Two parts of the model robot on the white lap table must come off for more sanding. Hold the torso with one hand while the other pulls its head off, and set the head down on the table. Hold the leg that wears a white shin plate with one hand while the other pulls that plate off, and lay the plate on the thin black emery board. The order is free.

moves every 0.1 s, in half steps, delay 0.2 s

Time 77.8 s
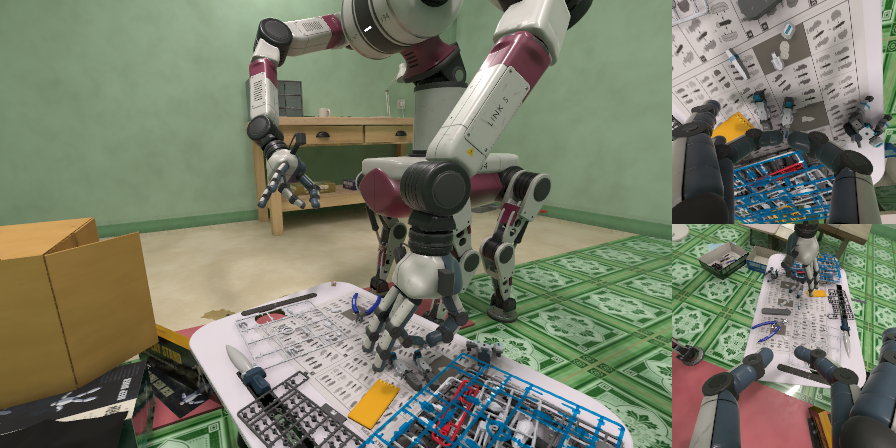C514 R483531427547565440433482428023t500478645i523602629m500520647r477603629e457428508 L531574354497600495598504522004t500513629i523422645m500492631r477422645e574451379

hold
hold
L499508501501500501500
L499516501503500503500
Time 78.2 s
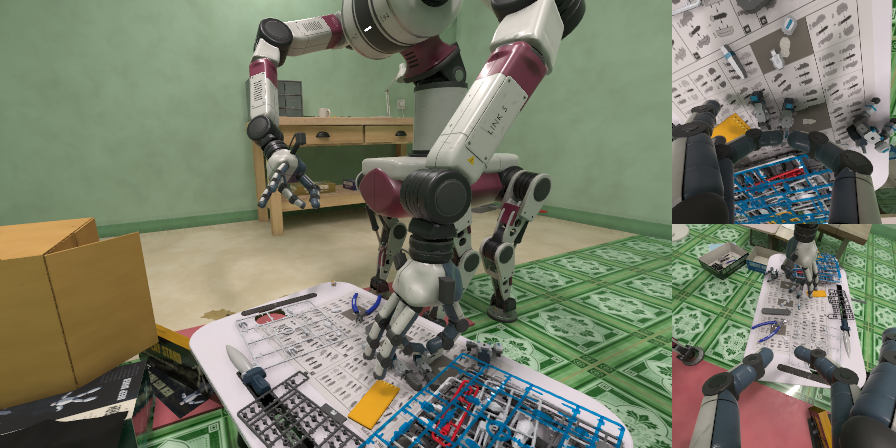C514 R483531427547565440433482428023t500478645i523602629m500520647r477603629e457428508 L531576354497600495597504522004t500513629i523422645m500492631r477422645e573453380

L500520503503500503500
L499518501503500503500
L499514501
L500510500
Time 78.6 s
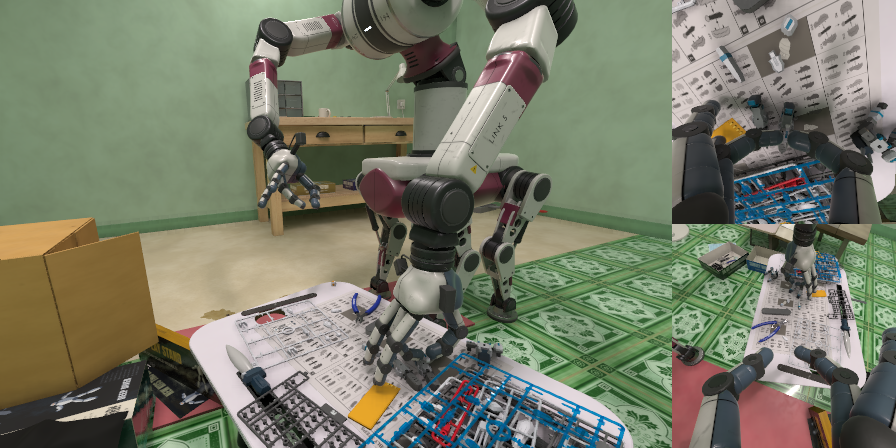C514 R483531427547565440433482428023t500478645i523602629m500520647r477603629e457428508 L531579355495600497597505522004t500513629i523422645m500492631r477422645e572456382

hold
hold
hold
L499502499
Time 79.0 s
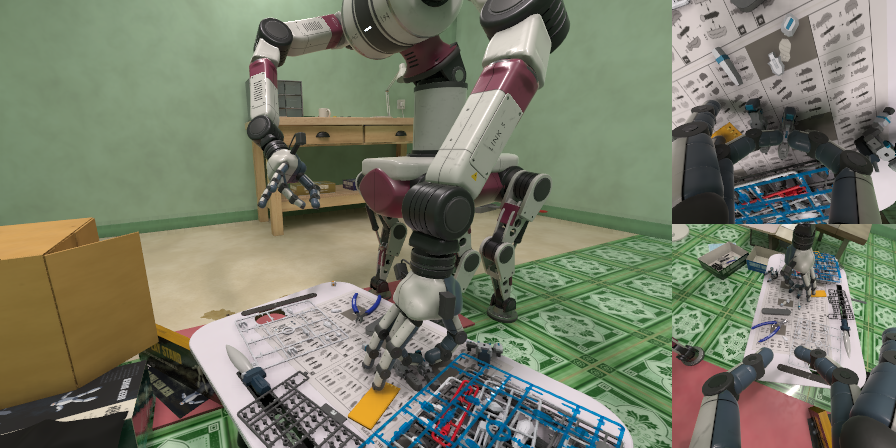C514 R483531427547565440433482428023t500478645i523602629m500520647r477603629e457428508 L530581355495600497597506522004t500513629i523422645m500492631r477422645e571458384

L499502499500502500500
L500502500
hold
L500504500
L500506500
